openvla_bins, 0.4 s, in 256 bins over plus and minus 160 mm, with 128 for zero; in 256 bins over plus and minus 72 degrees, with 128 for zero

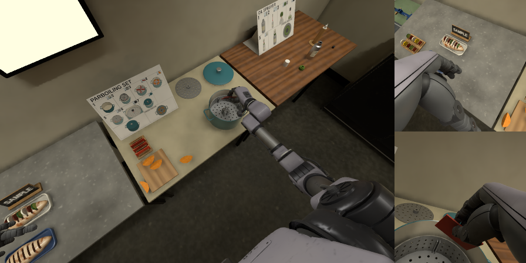R 183 -192 889, -37 -3 93, -18 -98 -11, 0, tips 15 40 124, 21 54 125, 5 52 125, -12 42 56, -28 40 51. L -468 256 420, 40 6 91, 90 -23 -38, 96, tips 15 12 123, 26 -105 124, 5 -106 125, -16 -106 122, -40 -102 103. Base. Head -35 66. Camera 933, 0 -41 -91

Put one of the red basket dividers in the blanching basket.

134 125 129 121 134 122 0 128 128 128 128 128 128 128 128 128 128 128 128 128 128 128 128 128 128 128 128 128 255 128 128 128 128 128 128 128 128 128 128 128 128 128 128 128 128 128 128 128 128
